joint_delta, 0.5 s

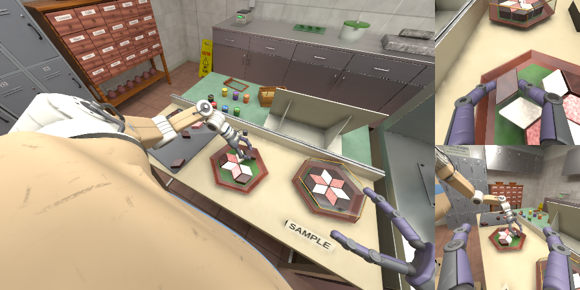R joints 8 38 -4 122 -60 20 138, 326 -109 299, 17 98 -7, 98 -17 -2, 126, tips 0 -74 146, 0 74 147. L joints 30 31 -19 65 -68 -10 105, 469 221 44, 32 -66 -68, -90 -44 0, 36, tips 0 26 146, 0 -27 146. Torso joints 619. Base. Head 44 52. Camera 70 52 631, 44 43 -79, 69 -72 0

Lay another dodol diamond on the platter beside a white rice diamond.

L498496493473512510476505t500503500i500497500 B500500500
